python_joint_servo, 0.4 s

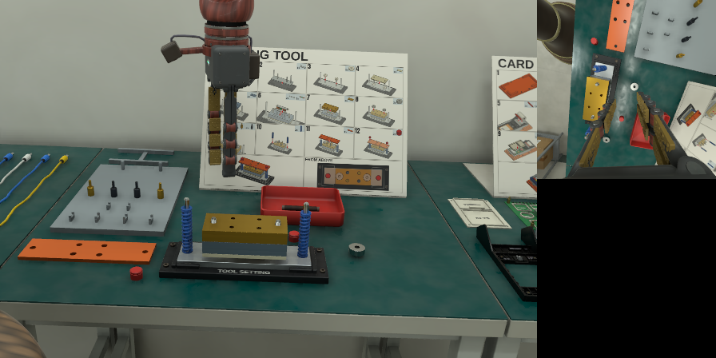R joints 8 24 31 80 0 45 54, 651 -88 947, 0 0 -100, 89 46 0, 42. Torso joints 258. Camera -103 -322 1246, 90 20 -39, 23 -97 4
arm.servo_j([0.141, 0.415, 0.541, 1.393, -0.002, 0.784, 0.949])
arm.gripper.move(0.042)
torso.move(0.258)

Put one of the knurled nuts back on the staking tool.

arm.servo_j([0.115, 0.544, 0.564, 1.317, 0.009, 0.707, 0.889])
arm.gripper.move(0.031)
